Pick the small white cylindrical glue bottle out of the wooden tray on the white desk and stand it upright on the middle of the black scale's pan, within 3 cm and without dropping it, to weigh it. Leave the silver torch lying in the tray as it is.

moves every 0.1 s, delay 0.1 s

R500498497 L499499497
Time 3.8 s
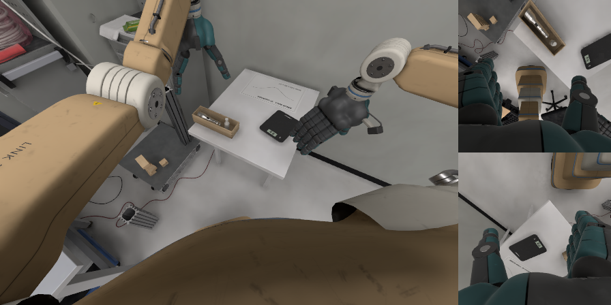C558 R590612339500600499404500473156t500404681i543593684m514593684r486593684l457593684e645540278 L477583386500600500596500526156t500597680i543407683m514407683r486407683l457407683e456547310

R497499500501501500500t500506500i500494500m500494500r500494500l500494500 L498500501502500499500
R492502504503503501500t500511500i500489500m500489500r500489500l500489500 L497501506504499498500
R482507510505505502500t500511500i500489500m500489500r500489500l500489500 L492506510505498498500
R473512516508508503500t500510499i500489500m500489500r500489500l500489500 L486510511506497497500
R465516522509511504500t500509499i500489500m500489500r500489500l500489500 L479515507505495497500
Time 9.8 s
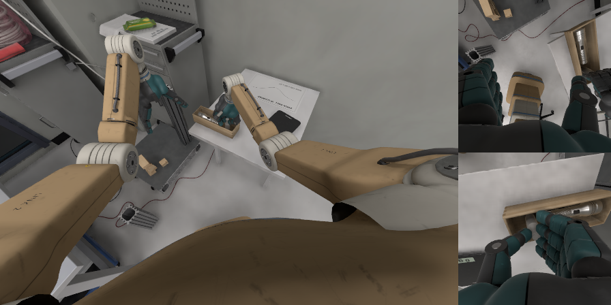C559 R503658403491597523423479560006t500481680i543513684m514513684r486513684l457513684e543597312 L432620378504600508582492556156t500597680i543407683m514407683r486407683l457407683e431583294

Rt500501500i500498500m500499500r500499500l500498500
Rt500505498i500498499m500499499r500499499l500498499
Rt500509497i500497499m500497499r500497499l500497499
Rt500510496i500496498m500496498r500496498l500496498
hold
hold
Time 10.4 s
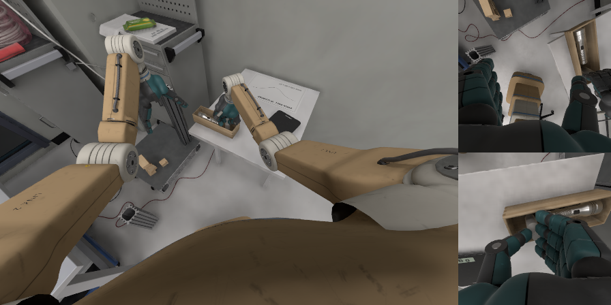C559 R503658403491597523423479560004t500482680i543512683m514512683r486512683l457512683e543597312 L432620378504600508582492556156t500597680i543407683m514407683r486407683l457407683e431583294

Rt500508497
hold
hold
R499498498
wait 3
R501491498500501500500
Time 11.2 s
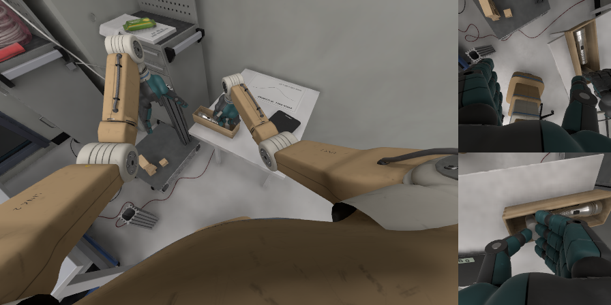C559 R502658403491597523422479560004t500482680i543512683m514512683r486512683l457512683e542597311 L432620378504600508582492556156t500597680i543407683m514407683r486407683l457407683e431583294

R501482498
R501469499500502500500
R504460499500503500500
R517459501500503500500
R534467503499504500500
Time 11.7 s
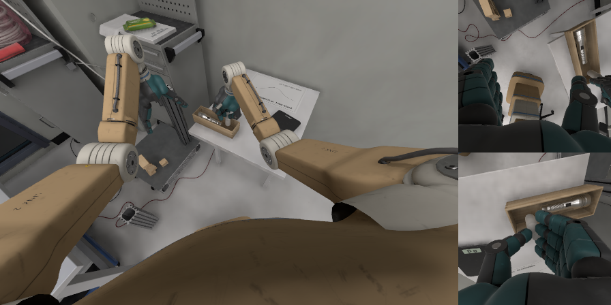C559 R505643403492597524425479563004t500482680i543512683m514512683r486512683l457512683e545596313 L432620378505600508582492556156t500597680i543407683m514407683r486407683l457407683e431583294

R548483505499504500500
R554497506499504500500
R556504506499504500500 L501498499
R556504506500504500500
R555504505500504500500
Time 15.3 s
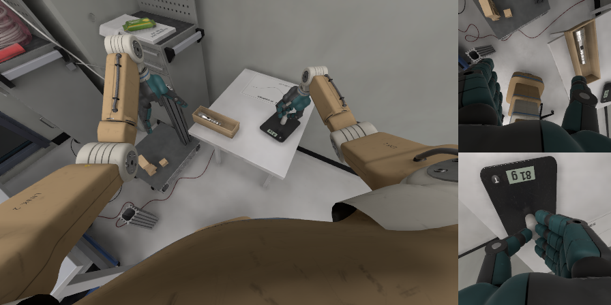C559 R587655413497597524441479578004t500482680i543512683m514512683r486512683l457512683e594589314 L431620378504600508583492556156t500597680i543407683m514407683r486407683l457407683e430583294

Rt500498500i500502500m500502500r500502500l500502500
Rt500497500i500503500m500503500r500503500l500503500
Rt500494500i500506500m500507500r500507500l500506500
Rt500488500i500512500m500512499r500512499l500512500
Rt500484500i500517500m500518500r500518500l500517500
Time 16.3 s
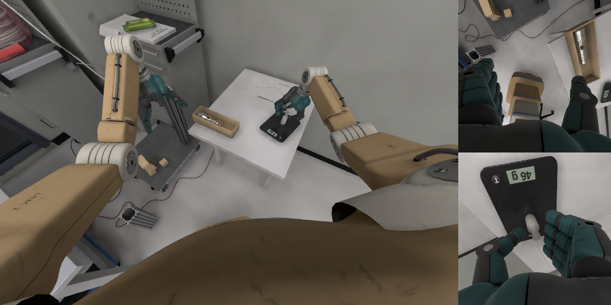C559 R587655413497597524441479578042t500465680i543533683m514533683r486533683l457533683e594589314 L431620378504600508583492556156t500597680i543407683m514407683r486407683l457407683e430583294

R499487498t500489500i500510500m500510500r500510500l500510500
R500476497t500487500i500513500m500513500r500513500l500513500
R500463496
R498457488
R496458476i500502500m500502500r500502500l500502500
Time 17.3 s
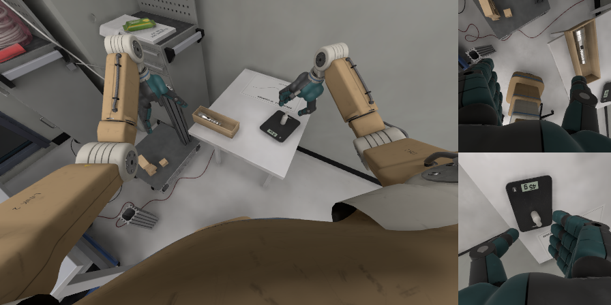C558 R585629399498597525441479578068t500451680i543546683m514546683r486546683l457546683e608586306 L431620378504600508583492556156t500597680i543407683m514407683r486407683l457407683e430583294

R499496496
hold
hold
hold
hold
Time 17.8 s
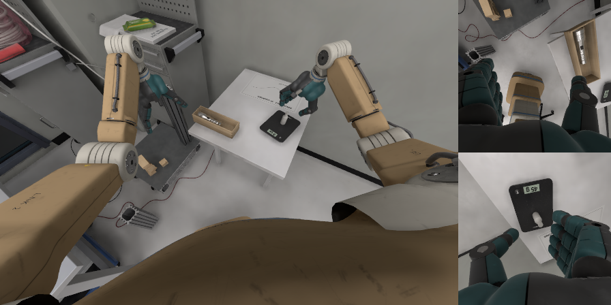C559 R585628398497597524441479578068t500451680i543546683m514546683r486546683l457546683e609586305 L431620378504600508583492556156t500597680i543407683m514407683r486407683l457407683e430583294

hold
hold
hold
hold
hold
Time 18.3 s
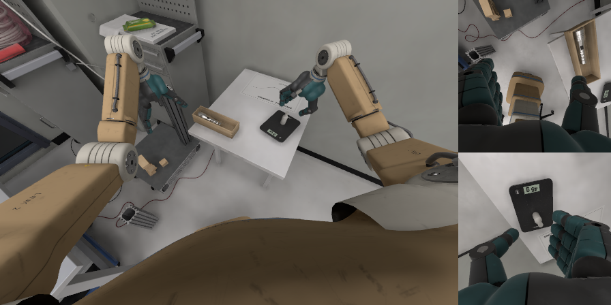C559 R585628398497597523441479578068t500451680i543546683m514546683r486546683l457546683e609586306 L431620378504600508583492556156t500597680i543407683m514407683r486407683l457407683e430583294

hold
hold
hold
hold
hold
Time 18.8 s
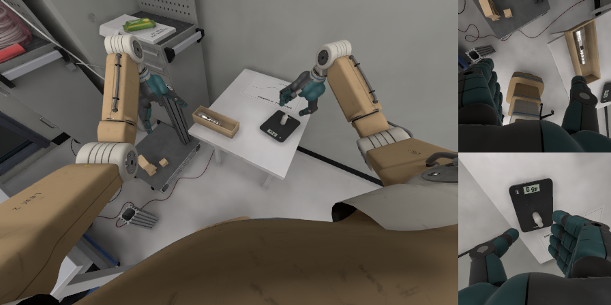C559 R585628398497597523441479578068t500451680i543546683m514546683r486546683l457546683e609586306 L431620378504600508583492556156t500597680i543407683m514407683r486407683l457407683e430583294

done
